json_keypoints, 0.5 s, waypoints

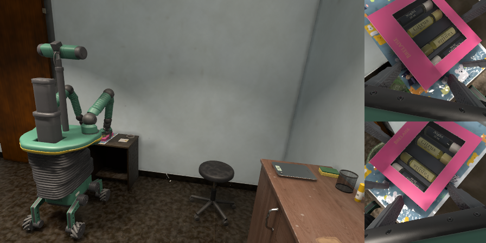R 491 -93 547, 28 32 -91, 78 -63 2, 104. L 492 38 545, 27 -32 -91, -78 -62 -1, 108. Base. Camera -1497 -1128 1453, 95 11 -30, 13 -99 6
{"right": {"points": [457.4, -131.1, 655.7, 442.4, -54.3, 545.7, 539.0, -131.6, 548.1]}, "left": {"points": [460.3, 77.3, 653.9, 442.0, -1.3, 544.4, 542.6, 78.3, 545.6]}, "base": [0.0, 0.0, 0.000]}

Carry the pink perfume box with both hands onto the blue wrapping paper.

{"right": {"points": [435.4, -170.4, 731.2, 415.6, -91.0, 622.0, 518.1, -170.9, 622.7]}, "left": {"points": [437.8, 117.6, 730.4, 417.8, 37.7, 621.6, 520.4, 117.3, 621.8]}, "base": [0.1, 0.1, 0.000]}
